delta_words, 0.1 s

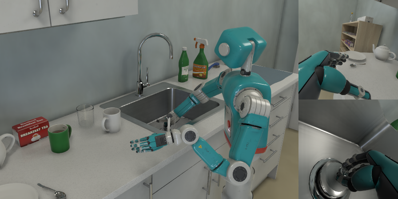R 88 825 1533, -19 96 23, 3 -22 97, 15, tips 10 18 82, 14 43 83, 3 43 83, -8 37 81, -18 39 72. L -32 526 883, -79 39 47, 57 21 79, 63, tips 10 8 81, 14 -69 82, 3 -70 83, -8 -70 80, -19 -69 68. Camera 857, 0 39 92, 100 0 0

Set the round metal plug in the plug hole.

R down 7 tipaway 0 close 15t501509497i500495498m500494498r500501500 L right 0t500500500r500500500
